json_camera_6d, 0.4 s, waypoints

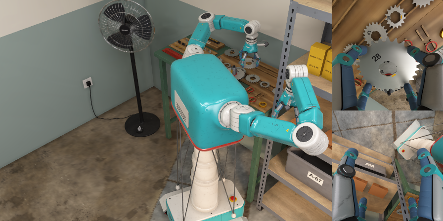R 520 19 1491, 6 77 64, -31 -59 74, 126, tips 0 -73 123, 72 0 123, 0 72 123, -72 0 123. L 479 -284 2014, 7 76 64, 70 42 -58, 97, tips 0 54 123, 55 0 123, 0 -56 123, -57 0 123. Base. Camera 1263, -7 -77 -64
{"right": {"position": [0.520, 0.019, 1.491], "rotation": [-0.948, 0.247, -0.202, -0.313, -0.594, 0.741], "gripper": 0.126, "thumb": [0.000, -0.073, 0.123], "index": [0.072, 0.000, 0.123], "middle": [0.000, 0.072, 0.123], "ring": [-0.072, 0.000, 0.123]}, "left": {"position": [0.479, -0.284, 2.014], "rotation": [0.715, -0.489, 0.500, 0.696, 0.423, -0.580], "gripper": 0.097, "thumb": [0.000, 0.054, 0.123], "index": [0.055, 0.000, 0.123], "middle": [0.000, -0.056, 0.123], "ring": [-0.057, 0.000, 0.123]}, "base": [0.000, 0.000, 0.000]}

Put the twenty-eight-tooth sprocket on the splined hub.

{"right": {"position": [0.520, 0.020, 1.491], "rotation": [-0.948, 0.247, -0.202, -0.313, -0.594, 0.741], "gripper": 0.126, "thumb": [0.000, -0.073, 0.123], "index": [0.072, 0.000, 0.123], "middle": [0.000, 0.072, 0.123], "ring": [-0.072, 0.000, 0.123]}, "left": {"position": [0.399, -0.275, 2.018], "rotation": [0.690, -0.503, 0.520, 0.720, 0.406, -0.562], "gripper": 0.082, "thumb": [0.000, 0.040, 0.123], "index": [0.030, 0.000, 0.122], "middle": [0.000, -0.031, 0.122], "ring": [-0.030, 0.000, 0.122]}, "base": [0.000, 0.000, 0.000]}
